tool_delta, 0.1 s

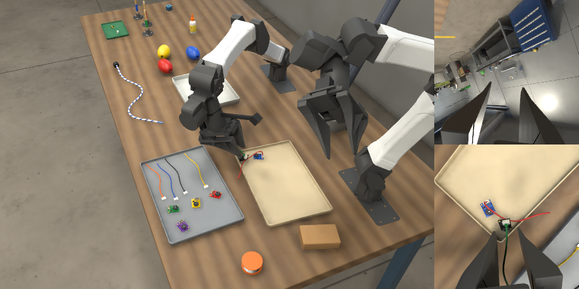R 54 784 825, 30 95 -11, -33 0 -94, 36. L 228 528 546, -18 33 -93, 77 -54 -34, 50. Camera 834, -1 68 73, 100 2 0

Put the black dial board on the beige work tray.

R505498513499499500501 L500500500500500500500
